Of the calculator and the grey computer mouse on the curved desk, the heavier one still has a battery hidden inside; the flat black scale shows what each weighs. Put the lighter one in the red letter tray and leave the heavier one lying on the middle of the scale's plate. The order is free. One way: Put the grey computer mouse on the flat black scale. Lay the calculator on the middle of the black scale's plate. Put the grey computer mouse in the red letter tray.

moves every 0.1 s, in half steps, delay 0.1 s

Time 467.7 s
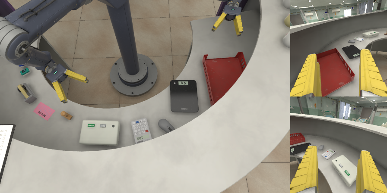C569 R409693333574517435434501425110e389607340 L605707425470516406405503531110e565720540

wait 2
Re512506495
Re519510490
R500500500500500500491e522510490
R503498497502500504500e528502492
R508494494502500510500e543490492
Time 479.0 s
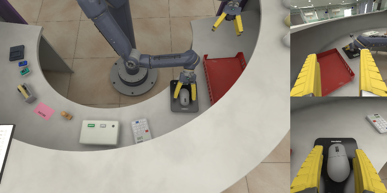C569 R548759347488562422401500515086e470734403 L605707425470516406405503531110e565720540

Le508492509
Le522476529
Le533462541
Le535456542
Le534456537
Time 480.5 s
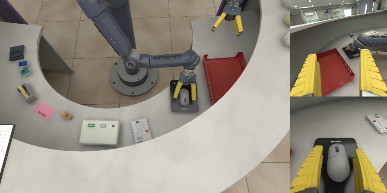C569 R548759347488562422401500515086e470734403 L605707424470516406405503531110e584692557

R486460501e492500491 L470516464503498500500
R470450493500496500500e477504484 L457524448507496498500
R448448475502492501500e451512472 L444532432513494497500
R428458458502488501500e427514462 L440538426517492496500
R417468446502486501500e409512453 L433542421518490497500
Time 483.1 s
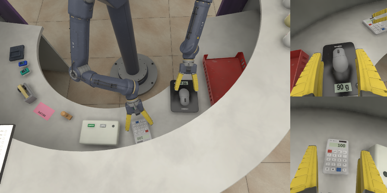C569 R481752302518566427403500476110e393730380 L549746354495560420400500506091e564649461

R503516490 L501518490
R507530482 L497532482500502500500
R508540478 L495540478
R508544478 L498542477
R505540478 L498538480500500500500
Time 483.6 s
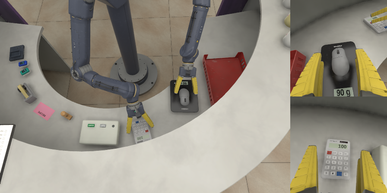C569 R482757299518566427403500475110e396732382 L549752351494560420400500507091e562657460

R504530483 L499532483
R503524487 L497524485
R504516493 L499516492
R501510496 L501510496
hold
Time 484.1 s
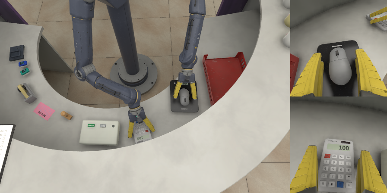C569 R483765294519566427403500475110e399734383 L548759347494560420400500507091e558667459

hold
hold
R500500500500500500476 L500500500500500500460
L500500500500500500460
L500500500500500500460
L500500500500500500460
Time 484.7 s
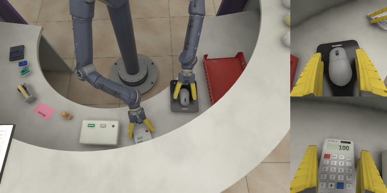C569 R483766294518566427403500475110e399734383 L548760346494560420400500507090e557668459

L500500500500500500465
hold
hold
hold
R502494501 L502494501
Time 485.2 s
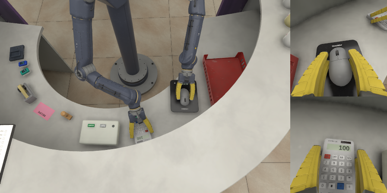C569 R483766294518566427403500475095e399734383 L548760346494560420400500507057e557668459

R503486503 L503484503
R512472507500498500500 L509470511
R526460519e506490484 L519458527
R541456532500496500500e514492483 L532452543500502500500
R553462539500492500500e520498488 L540458555
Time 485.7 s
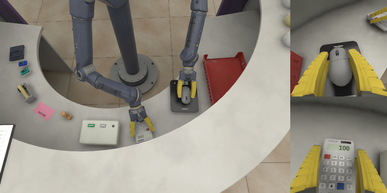C569 R486761296519566427403500474095e400733382 L550754349495560420400500507056e561661460

R552474538500490500500 L537468549
R538488527500492500500 L527482536500504500500
R520494514500494500500 L515492520
R508498506
hold
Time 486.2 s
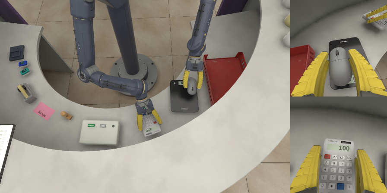C569 R496755304524566429405499468095e404733380 L558747360493560420400500509056e572653470

hold
hold
R508498506500498500500 L508498509
R521496515500496500500 L518494523
R542492530500492500500 L534488544500504500500
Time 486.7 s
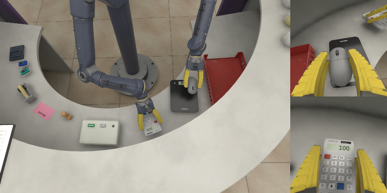C569 R497754305525566429406500466095e405733380 L559747361493560420400500509056e572653470

R561490546500488500500 L546484560500506500500
R577490557500484500500e540508502 L559482576499508502500
R585492564501482498500e544508503 L566484584500508503500
R589492565501480498500 L569488589502508501500
R588496566500480500500 L567490588500508500500
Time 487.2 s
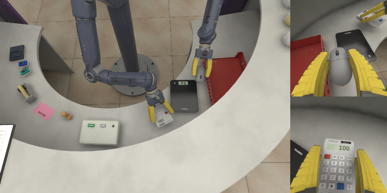C569 R515752318534566433411500455095e414735381 L573743379489560421401500514056e585653490

R587498565500480500500 L564492582499508502500
R587500565500480500500 L560492574499508502500
R584502562500482500500e552506512 L549494562
R577504557500482500500 L540494549500504500500
R567508551501484498500 L525494532
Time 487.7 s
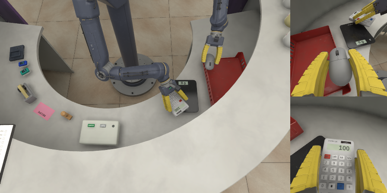C569 R538752335545566439420499440095e429737385 L589741398484560421402500520056e594660517

R559514545501486498500 L516496518
R549520538500490500500 L505496507
R538524529500494500500
R526526519
R514524512501498498500 L500500500
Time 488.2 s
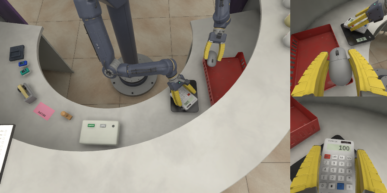C569 R552758345550566444426500433095e439740391 L591740402483560422402500521056e595661522

R506520505
R502514501500500500511
hold
hold
hold
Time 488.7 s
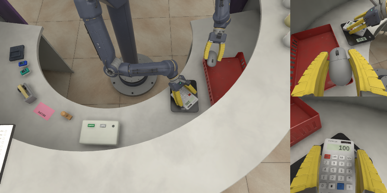C569 R553761346550566444426500433095e440740393 L591740402483560422402500521056e595661522

hold
hold
hold
hold
hold
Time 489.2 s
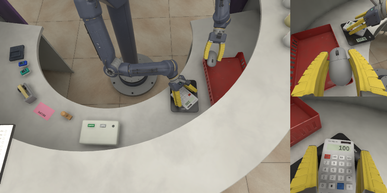C569 R553761346550566444426500433110e440740393 L591740402483560422402500521056e595661522

hold
hold
hold
R497494503 L507502495500498500500
R495484506 L513506487
R491468511e493494484 L523514475500494500500
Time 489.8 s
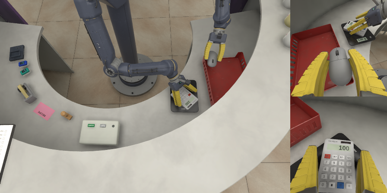C569 R552760346550566444426500433110e439740393 L592741401484560421402500520056e595661522

R487452515 L534522466498486499500
R479436522 L546530455498480499500
R471428531 L555536450501478498500
R469430534 L557536448501476498500
R470440532 L552536450500476500500e472538443
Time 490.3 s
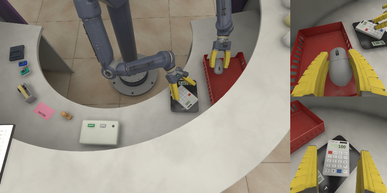C569 R547745352551566444426500433110e437738389 L603748390494560420400499507056e591668512

R474452528 L546538458498478499500
R482462521 L538540467500482497500
R488472514 L530538473500484497500
R494482508 L522534480500488500500
R497492503 L513532487500492500500
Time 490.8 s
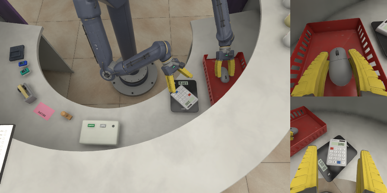C569 R542735358551566444426500433110e436737385 L613758381508560420400500490056e583679499

L508526494
L504520498
R500500500 L500514500500500500525
hold
hold
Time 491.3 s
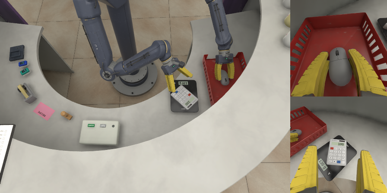C569 R541734358550566444426500433110e436736384 L615763380509559420401500488056e578686496

hold
hold
hold
hold
hold
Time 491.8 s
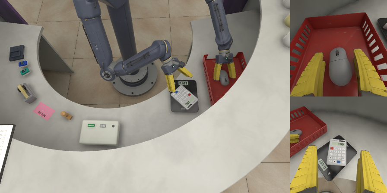C569 R541734358550566444426500433110e436736384 L615763380509560420401500488083e578686496

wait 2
L500494503
L500484506
L500466513
L497452519500504500500
L497438531500510500500
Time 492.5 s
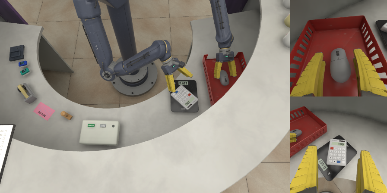C569 R541734358550566444426500433110e436736384 L615758382509559420401500488083e581681498

L495430543500514500500
L496430549502516501500
L494438545502516501500
L496450536500512500500
L497460529500508500500
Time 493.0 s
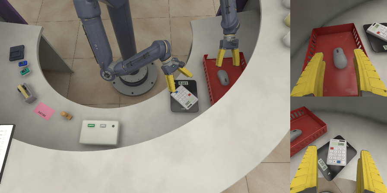C569 R541734358551566444426500433110e436736384 L614742392501560420400500499083e591666512

L497472519
L498482512
hold
hold
hold
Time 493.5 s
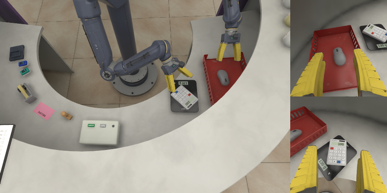C569 R541734358550566444426500433110e436736384 L613736396499560420400500502083e594661517

hold
hold
hold
hold
hold
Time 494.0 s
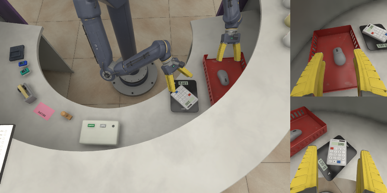C569 R541734358550566444426500433110e436736384 L613736396499560420400500502083e594661517

hold
hold
hold
hold
hold
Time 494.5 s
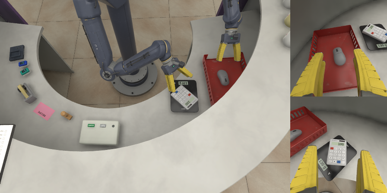C569 R541734358550566444426500433110e436736384 L613736396499560420400500502083e594661517

done
